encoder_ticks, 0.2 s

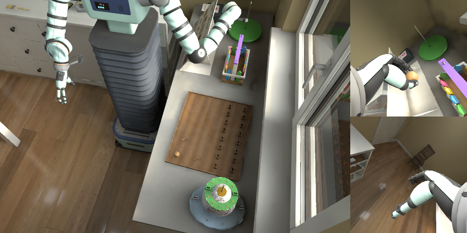R joints 33 14 -25 115 57 -133 86, 455 -100 365, 0 0 -100, 100 0 0, 81, tips 13 -10 103, 18 89 104, 3 90 105. L joints 29 34 141 114 -40 -87 56, -212 542 269, 0 0 -100, 99 15 0, 23, tips 13 -22 105, 18 -57 105, 3 -57 105. Torso joints 439. Base. Camera 1093 557 1405, -50 -14 -85, -22 98 -3
2420,2211,1761,3354,2692,537,3032,81,13,-10,103,18,89,104,3,90,105,2380,2440,3653,3350,1593,1054,2689,23,13,-22,105,18,-57,105,3,-57,105,439,0,0,2048

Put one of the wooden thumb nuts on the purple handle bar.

2420,2212,1761,3353,2691,538,3031,81,13,-10,103,18,89,104,3,90,105,2326,2521,3678,3275,1528,1022,2778,8,14,-33,102,17,-49,103,3,-54,104,440,0,0,2048
